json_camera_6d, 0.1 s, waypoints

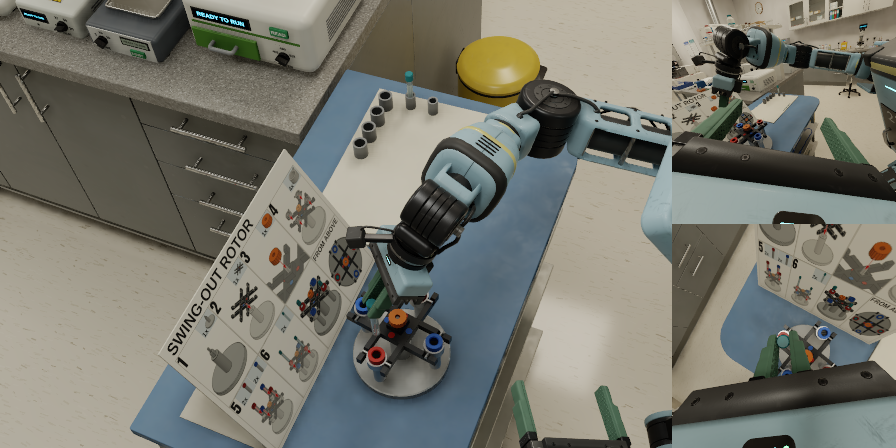R 57 121 1328, -36 65 66, -28 -76 59, 16. L 289 219 1129, -9 -76 64, 96 10 26, 110. Base. Camera 2296, -11 -58 -81
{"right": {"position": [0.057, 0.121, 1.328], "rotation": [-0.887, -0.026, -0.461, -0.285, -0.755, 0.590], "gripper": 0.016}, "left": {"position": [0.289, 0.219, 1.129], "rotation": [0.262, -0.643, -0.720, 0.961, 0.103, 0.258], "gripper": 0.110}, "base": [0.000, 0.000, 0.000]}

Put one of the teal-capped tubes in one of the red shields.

{"right": {"position": [0.056, 0.133, 1.324], "rotation": [-0.891, -0.038, -0.452, -0.267, -0.761, 0.592], "gripper": 0.010}, "left": {"position": [0.289, 0.218, 1.130], "rotation": [0.262, -0.643, -0.720, 0.961, 0.103, 0.258], "gripper": 0.110}, "base": [0.000, 0.000, -0.001]}
